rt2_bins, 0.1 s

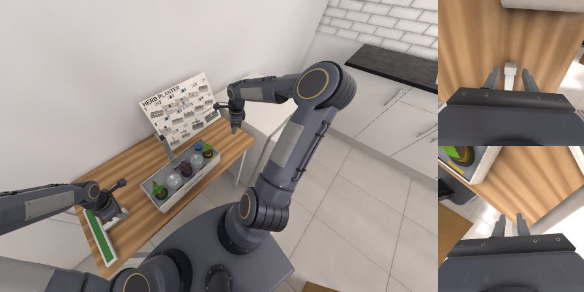R 442 -360 153, 0 0 -100, 88 -47 0, 24. L 372 249 44, -1 0 -100, -97 -25 1, 49. Base. Camera 35 -37 710, 51 -30 -81, -50 -86 0

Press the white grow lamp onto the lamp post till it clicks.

0 128 128 128 128 128 128 200 128 128 123 128 129 128 142 128 128 128
